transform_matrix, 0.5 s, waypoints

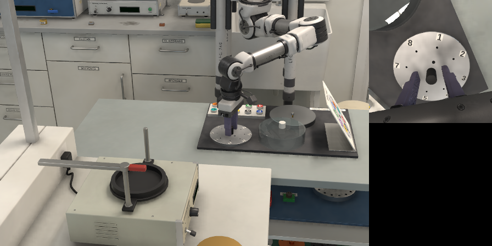R 762 -46 38, 0 1 -100, 95 -30 -1, 42. Camera 2354 97 909, -87 -17 -47, -17 98 -4
matrix: 0.304 0.953 -0.004 0.762 0.953 -0.304 0.009 -0.046 0.008 -0.007 -1.000 0.038; gripper: 0.042

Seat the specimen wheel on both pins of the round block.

matrix: 0.304 0.953 -0.004 0.762 0.953 -0.303 0.012 -0.046 0.011 -0.007 -1.000 0.038; gripper: 0.000
